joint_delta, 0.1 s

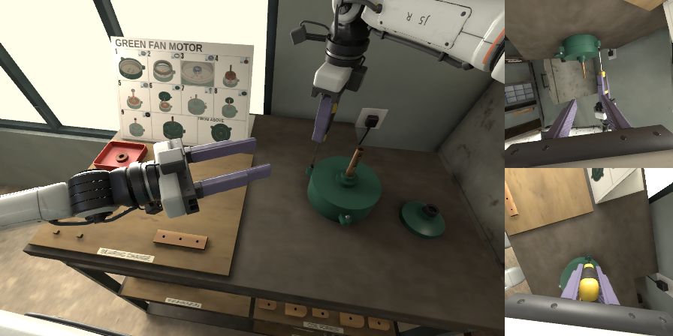R joints 100 3 -103 46 -75 88 -28, 594 -51 177, 1 0 -100, 94 -35 1, 29. L joints 26 69 -54 130 -151 -3 -150, 438 72 225, 54 -84 -6, 84 54 0, 60. Torso joints 368. Base. Head 12 49. Camera 146 16 534, 64 14 -75, 21 -98 0

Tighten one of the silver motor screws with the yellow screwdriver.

R502496488493511498783471 L502500499500500500501500 B500500500
